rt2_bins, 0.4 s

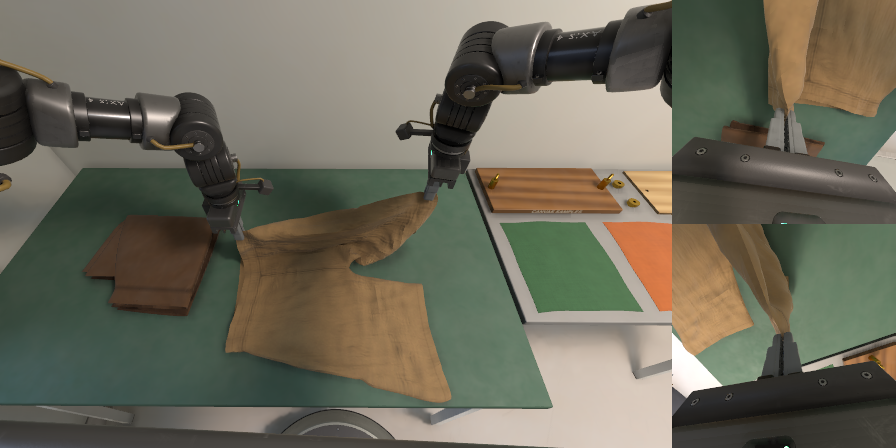R 596 -181 219, 2 2 -100, 99 -14 2, 2. L 537 244 128, 0 0 -100, -100 -3 0, 3. Base. Head 2 52. Camera 126 3 695, 62 3 -78, 4 -100 0

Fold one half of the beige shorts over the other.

0 112 126 149 125 131 143 251 117 128 139 128 128 128 249 128 128 128 128 128
